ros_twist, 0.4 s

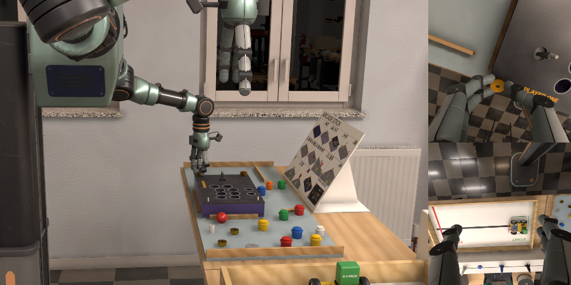R 330 -399 534, 0 0 -100, 0 100 0, 126, tips 0 -75 146, 12 74 147, -12 74 147. L 377 619 79, 0 0 -100, 32 -95 0, 13, tips 0 15 144, 12 -16 145, -12 -16 145. Base. Camera 180 -1311 649, 12 96 -23, 99 -12 2

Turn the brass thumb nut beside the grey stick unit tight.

right_twist: {linear: {x: 0.000, y: 0.000, z: 0.000}, angular: {x: 0.00, y: 0.00, z: 0.00}}
right_gripper: {position: 0.126}
right_thumb: {thumb_x: 0.000, thumb_y: 0.000, thumb_z: 0.000}
right_index: {index_x: 0.000, index_y: 0.000, index_z: 0.000}
right_middle: {middle_x: 0.000, middle_y: 0.000, middle_z: 0.000}
left_twist: {linear: {x: -0.004, y: 0.000, z: -0.001}, angular: {x: 0.00, y: 0.00, z: -2.14}}
left_gripper: {position: 0.000}
left_thumb: {thumb_x: 0.000, thumb_y: 0.000, thumb_z: 0.000}
left_index: {index_x: 0.000, index_y: -0.002, index_z: 0.003}
left_middle: {middle_x: 0.000, middle_y: 0.000, middle_z: 0.000}
cmd_vel: {linear: {x: 0.000, y: 0.000}, angular: {z: 0.000}}
